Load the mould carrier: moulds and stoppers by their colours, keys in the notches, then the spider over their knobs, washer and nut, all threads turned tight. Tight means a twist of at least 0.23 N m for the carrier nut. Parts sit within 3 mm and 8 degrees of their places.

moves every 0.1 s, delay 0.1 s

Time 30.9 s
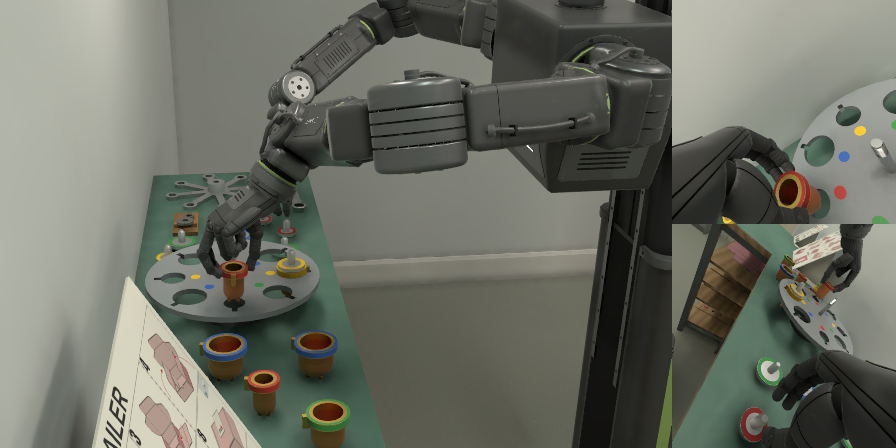C523 R481647610500600500478500402024t512521604i520557605m505558605r491534555l482532550e537571675 L468632520500600500594500534031t512483604i520440605m505439605r491464547l482465543e522565462

R503518500t501503500i500499500 L500511501t502487497e495494509
R502518500t501507499i500497500m500496499r500500498l500501499 L500516500t501488497i499505499e495495509
R502515500t500503500i500496500m500496500r501500500l500500501 L501520500t501488498m500505499e495501508
R501511499t500503500i500496500m500495500r500500501 L501521500t500489498
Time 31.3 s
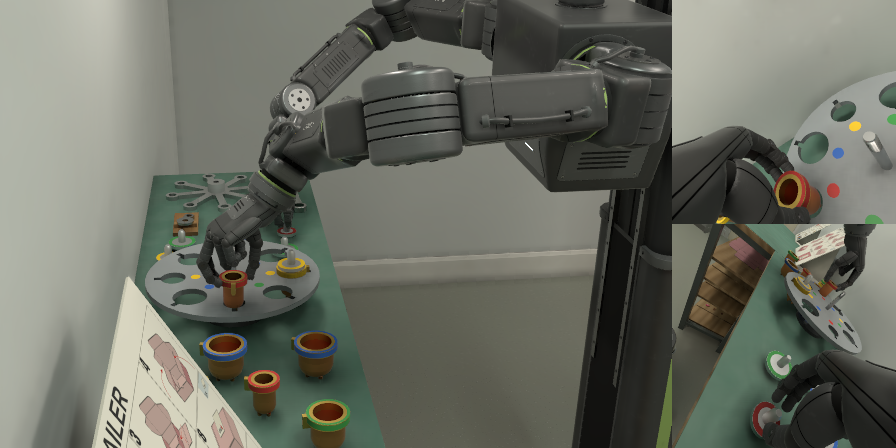C523 R482653610500600500478500402017t513525604i520555605m505555605r491534555l482533549e535573674 L468636520500600500594500534032t513483604i520439605m505439605r491464547l482465543e521564464

R501506499i500496500r500500501 L502518499
Rt500503500i500496500m500495500 L502514499t500492499i499504500m500504499
Ri500496500m500495500 L501508499t501497500i500501500m500501500
Rt500503500i500495500m500495500 Lt501500500i500499500m500499500
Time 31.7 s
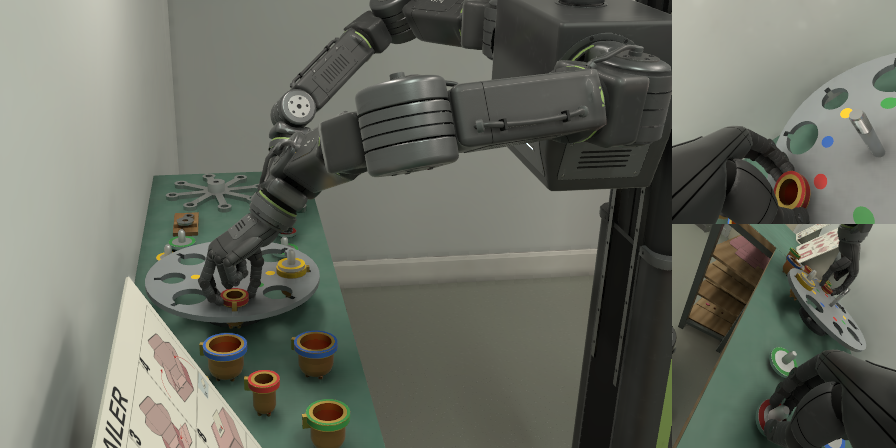C523 R482655610500600500478500402010t513528604i520550605m505549605r492534556l482532551e534574673 L468643520500600500594500534033t512484604i520439606m505438605r491464547l482465543e520567465

Rt500503500i500495500m500501500 Lt501501500
Rt500499500i500495500 Lt501502500i500498500m500498500
Rt500501500i500499500m500498500 Lt500503500i500497500m500497500
Rt500506498i499498498m500495498r500500499l501501499
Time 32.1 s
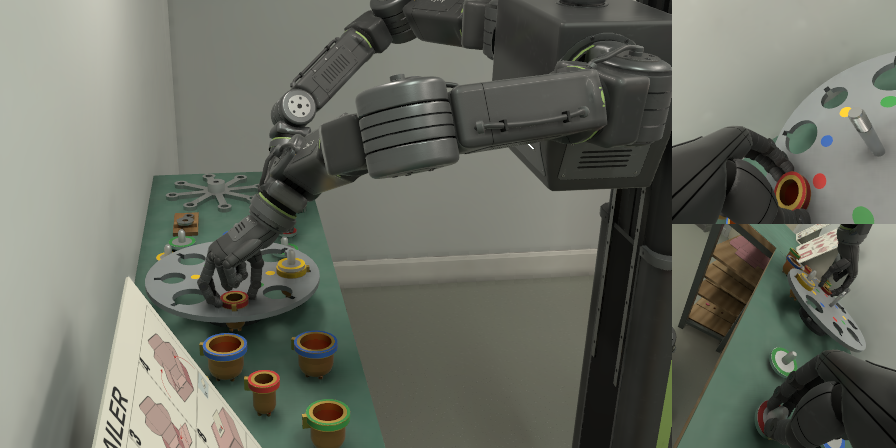C523 R482655610500600500478500402007t513528604i520546606m505549605r492534556l482532551e534574673 L468643520500600500594500534035t513485604i520438605m505437605r491464547l482465543e520567466

Rt501511497i499497498m500494498r500500497l501500498
R501500500l501500498 L501499500t500504500i500497500m500497500
R501494500i499496499l501500498 L501494500t500505500i500495500m500496500r500502502l500502502
R501486499r500500498l501500498 L502488499500501500500i500496500r500502505l500502505
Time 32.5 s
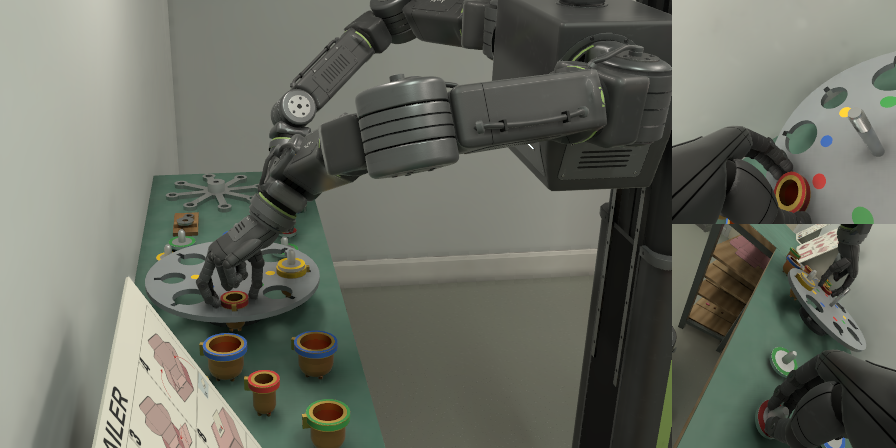C523 R482655610500600500478500402004t513530604i520546605m505547605r492534553l483533549e534574673 L468643520500600500594500534042t513488604i520434605m505434605r491464547l482465543e520567466

R500472493r500500498l500500498 L504484495500503500500t500501500i500499500m500499500r500502505l500501503
R500460486 L507485489500508500500t500502500i500498500m500498500r500500503l501500502
R498453473t500508497r500500498l500500498 L512490478500515500500t500506500i500494500m500494500r500500502l501500501
R496451462 L517495468500523500500m500494500e530491461
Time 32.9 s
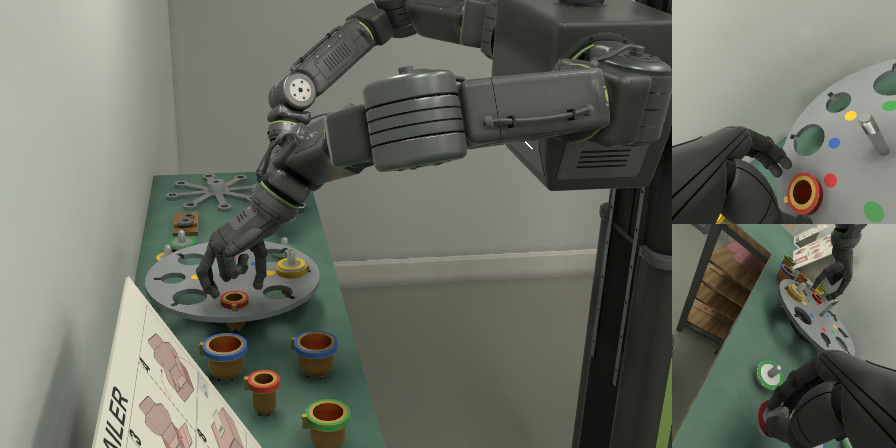C523 R481645607500600500478500402004t513530604i520546605m505547605r492534551l482533546e535571674 L469638518500600500596500528048t513491604i520431605m505431605r491466552l482467547e522565463

R494453453 L522499460500530500500i500496500r500500502l500500501e542491452
R493456449r500501498l500501498e472478479 L524500456501534500500l500500501
R493463445e466477471 L526500454501535499500r500500502l500500501e556503453
R493469442 L526499454500535499500l500500501e561511455
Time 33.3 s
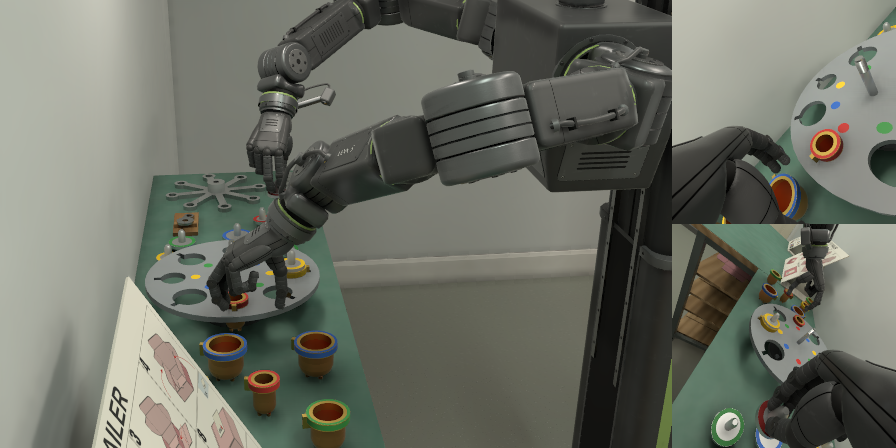C523 R479629591500600500478500402004t513529604i520546605m505547605r492534549l482533544e529565669 L476638504500600500600500491058t513496604i520426606m505425605r491466554l482467548e535562447

R492480439 L527500453500536499500l500500501e560517463
R491489437r500501499l500501499 L526500453500536500500l500500501e555514472
R492496436 L525499453500536500500l501500501e548509480
R492499435 L524499454500535500500
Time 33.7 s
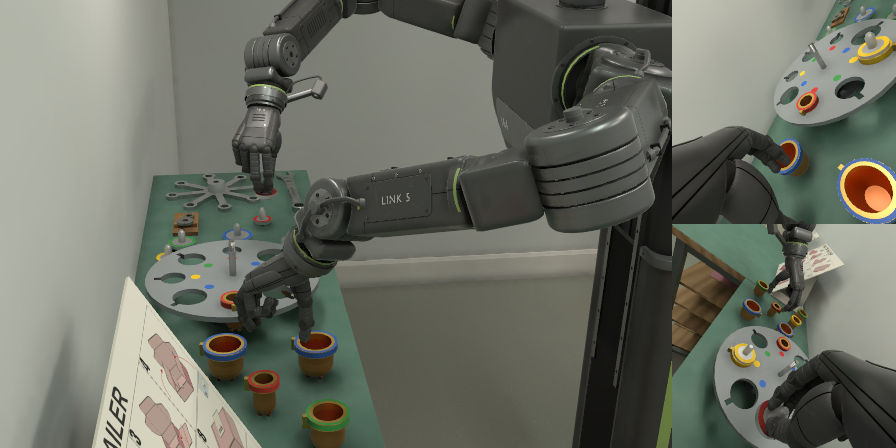C523 R475622569500600500478501402004t513529604i520546605m505547605r492535548l482534543e516557656 L486638487501600499586499449059t513496604i520426606m505425605r491466555l482467549e557566433

R491501435 L524499455500536500500
R491503436m500495498r499501499 L525499456501536500500
R491510437e477505440 L525499458501535499500
R492518439e481510439 L522500462501532499500
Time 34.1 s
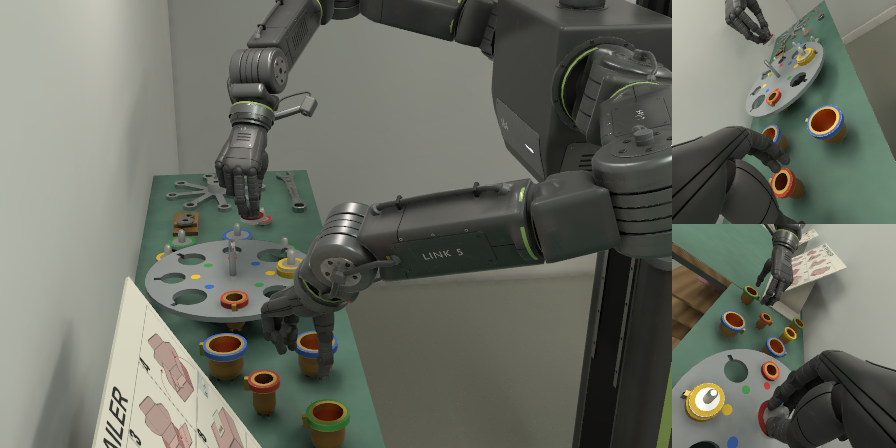C523 R472622548501600501478501402004t513529604i520546605m505547605r492535547l482535543e504556636 L493638473500600499561499421059t513496604i520426606m505425605r491466555l482467550e571569428

R492527444499501501500 L517503472501524499500
R493533450 L512506482500517499500
R494529463 L507505492500509499500
R496521475
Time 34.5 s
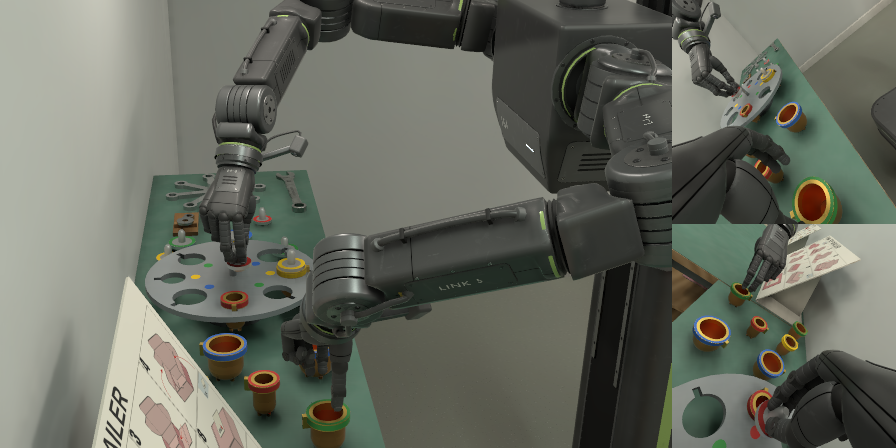C523 R469631527501600501477501403004t513529604i520546605m506547605r491536547l482535543e498561615 L499639461499600500533500406059t513496604i520426606m505425605r491466555l482467550e573571427

R498512488
R500505496
hold
hold
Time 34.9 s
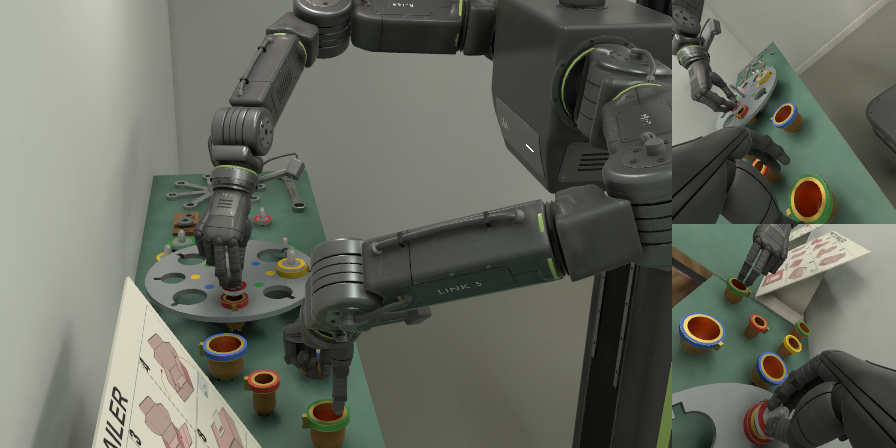C523 R468636520500600500477500403004t513529604i520546605m506547605r491536547l482535543e498566607 L500640460500600500530500404059t513496604i520426606m505425605r491466555l482467550e573571428

hold
hold
R501499502 L501499502
R500499503 L500499503
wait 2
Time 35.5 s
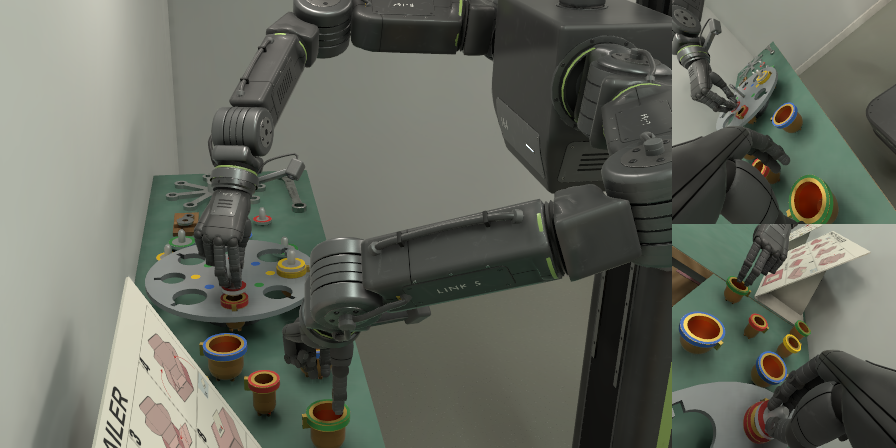C523 R468637520500600500477500403004t513529604i520546605m506547605r491536547l482535543e498566608 L500640460500600500530500405059t513496604i520426606m505425605r491466555l482467550e573571428

L501499501
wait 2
R502502501t501510497m499493497 L502505500
R502504500t502513496i498494498m499492496 L502512500
R502507500 L502517500
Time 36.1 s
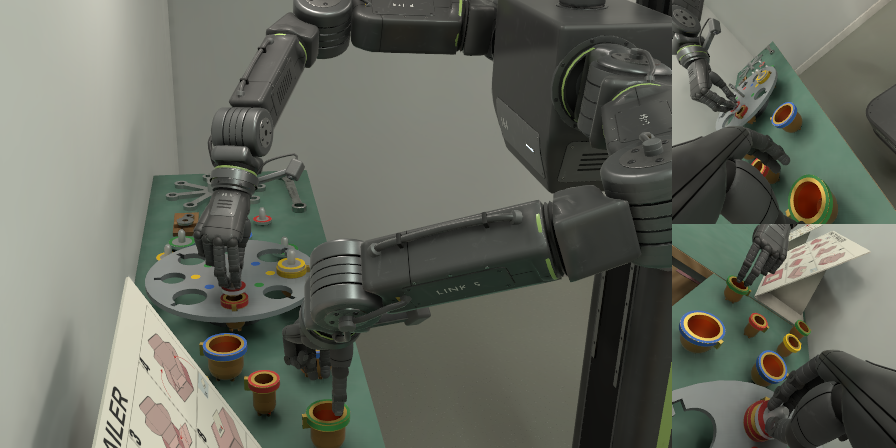C523 R468637520500600500477500403004t513529604i520546605m505547605r491536547l482535543e498566608 L500641460500600500530500404059t513496604i520426606m505425605r491466555l482467550e573571428

R501507500t501514495 L501517500t500497500i500502500m500503500
R501508501i499493497 L501515501i500501500m500501500
R501509501t501510497i499495498m500494497 L501511501t500492500i500503500m500504500r500500499l500500499
Rt500503499i500498499m500498499 Lt500496500i500504500m500504500r500500501l500500501
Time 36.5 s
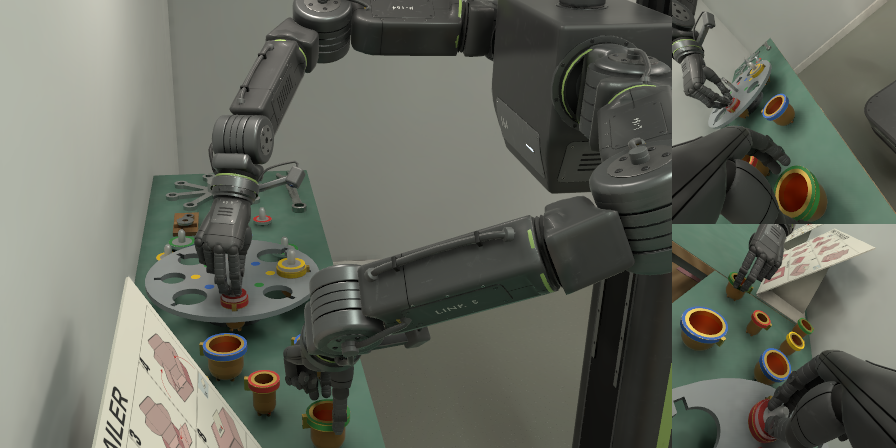C523 R468640520500600500477500403004t514530604i520545605m505546605r491536547l482535543e498568607 L500647460500600500530500405055t513494604i520427606m505427605r491466555l482467550e571572428

Rt500499500i500501500m500501500 Lt500495500i500504500m500505500l500500501
R501503501i500502500m500502500 Lt500496500i500504500m500505500
R501500501m500501500 Lt500496500i500505500m500499500
R501496501t500499500i500502500m500501500e500495498 Lt500501500i500505500m500499500r500500499
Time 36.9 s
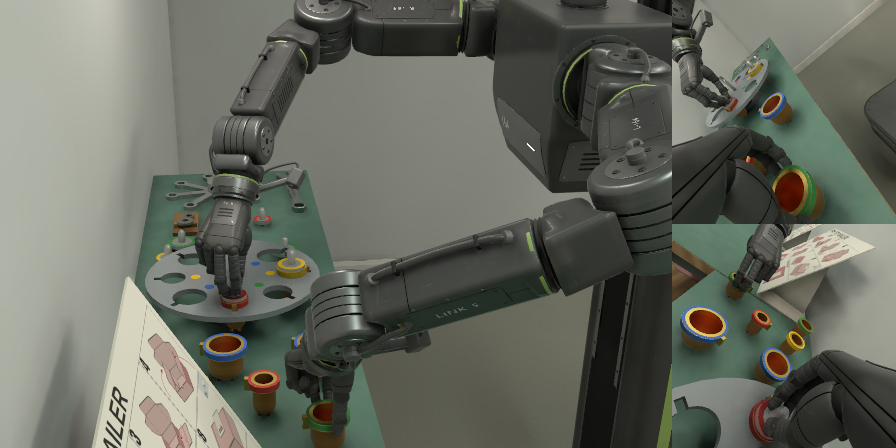C523 R468640520500600500477500403005t514529604i520546605m505547605r491536547l482535543e498568607 L500648460500600500530500404047t513490605i520431606m505431605r491466556l482467550e570573428

R501490501t500495500i500505500m500505500 Lt500496500i500501500m500503500
R502479502t500492500i500510500m500509500r500499504l500500502 Lt500490499i499504499m500506499r500500498l500500498
R503470505t499496500i500506500m500505500r500499503l500499503 Lt501483498i499506499m500508498r500500497l501500498
R504469514t499495500i500506500m500505500r500497504l501498505 Li499507499l501500498
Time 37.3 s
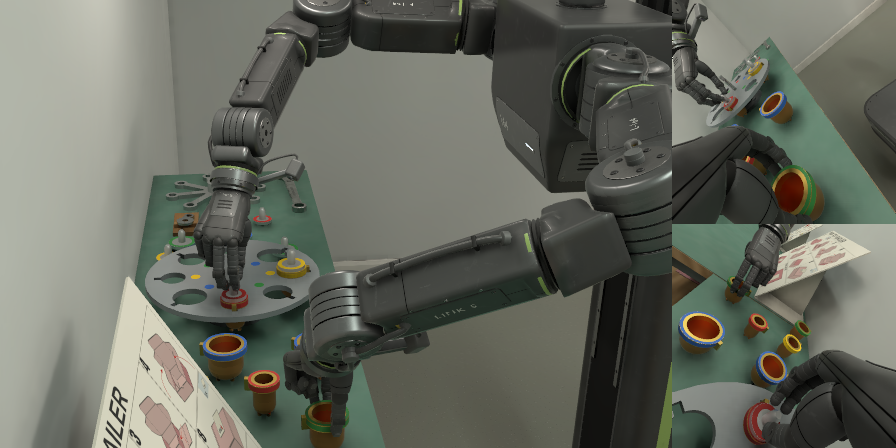C523 R468635520500600500477500403019t513523604i520554605m505554605r491535549l482535544e498565607 L500648460500600500530500405045t512489605i520432605m505431605r491466555l482467549e570573428

R505474525t499499500r500499504 Lt501484497i499508499m500509498r500500498l501500498
R508484540l500500503e505486537 L501493502r500500498
R510492552r500501503l500500502e508489546 L501485502499499500500r500500498l500500498
R512497560r500500502e512492553 L500471505499496500500
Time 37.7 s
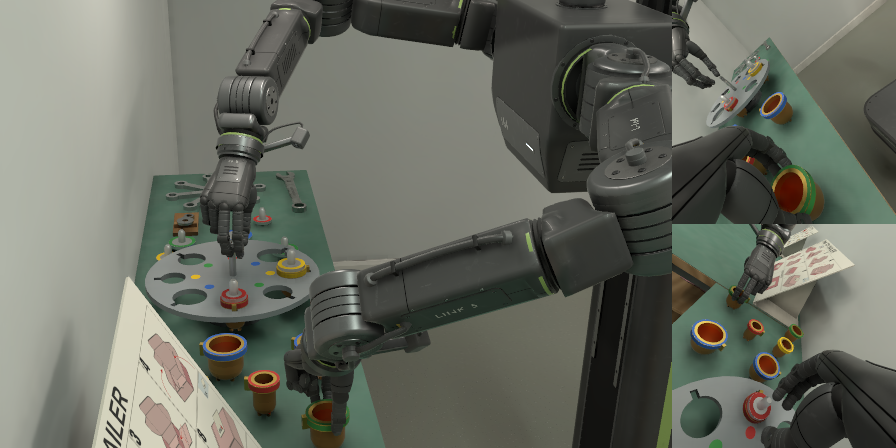C523 R470627530499600500477500403024t512521604i520558605m505557605r491534553l482533548e499559616 L500647460500600500530500405044t513488604i520433605m505432605r492467552l483467547e571573428

R513499563e516497556 L499460511500492500500r500500498l500500498
R513502564r500500501l500500501e519502555 L496459519500483500500
R513505564e523505555 L494466528500475500500r500500498l500499498
R513513563 L492479535500467500500
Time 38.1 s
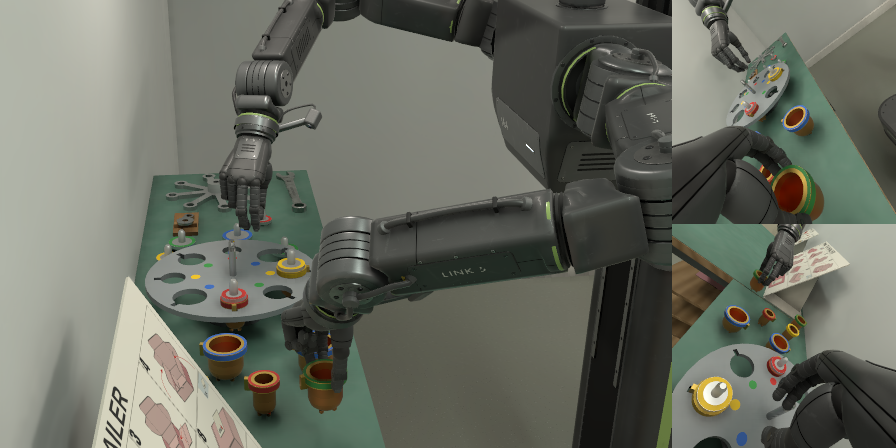C523 R474627552499600499477499403024t512521604i520558605m505557605r491534555l482533550e504557636 L499635464501600499543499410044t513488604i520433605m505432605r492467550l482467545e575570427

R512520561 L491490539500464501500
R511528558 L490496541500462501500r500499499l500499499
R511532556 L490498543500462501500
R511534553e526519531 L490498543501461501500e469492506
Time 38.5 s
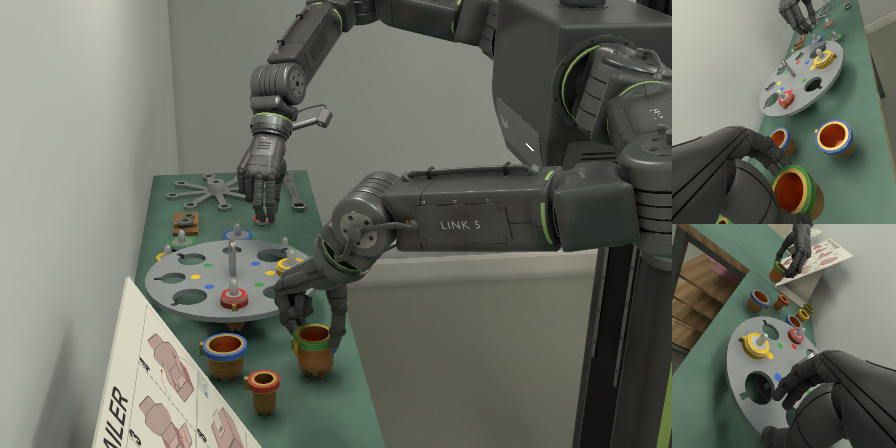C523 R477633570499600499477499403024t512521604i520558605m505557605r491534555l482533550e514562654 L496632476501600498574498432044t513488604i520433605m505432605r492467549l482466544e576569427

R510532549 L490498543501461501500
R508525538 L489498542501460502500r500499499
R506517526501499500500 L489498542501460502500
R503509514 L489498541501460502500
